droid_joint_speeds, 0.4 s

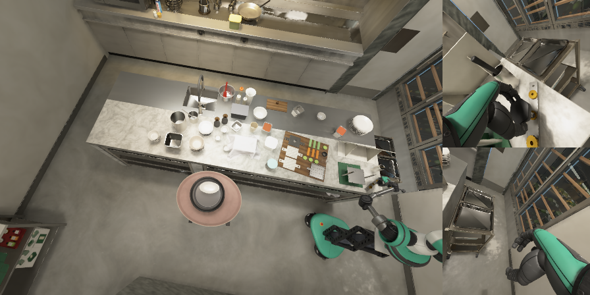R joints 80 78 -60 115 65 -89 56, 461 -361 355, -1 0 -100, 92 -39 -1, 43, tips 15 18 124, 24 76 125, 6 76 125, -10 41 66, -21 39 60. L joints 51 18 -62 84 25 -72 48, 554 10 102, -1 1 -100, -99 14 1, 48, tips 15 -13 125, 24 -76 125, 5 -75 126, -10 -43 55, -22 -42 51. Torso joints 449. Base. Camera -342 1547 1925, 37 7 -93, 31 -95 5

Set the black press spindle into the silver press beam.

[0.00, 0.00, 0.00, 0.00, 0.00, 0.00, 0.00, 0.55, 0.000, 0.000, 0.000, 0.000, 0.000, 0.000, 0.000, 0.000, 0.000, 0.000, 0.000, 0.000, 0.000, 0.000, 0.000, -0.01, -0.01, -0.08, -0.08, -0.02, 0.11, 0.05, 0.66, 0.000, 0.000, 0.000, 0.000, 0.000, 0.000, 0.000, 0.000, 0.000, 0.000, 0.000, 0.000, 0.000, 0.000, 0.000, 0.001, 0.000, 0.000, 0.000]
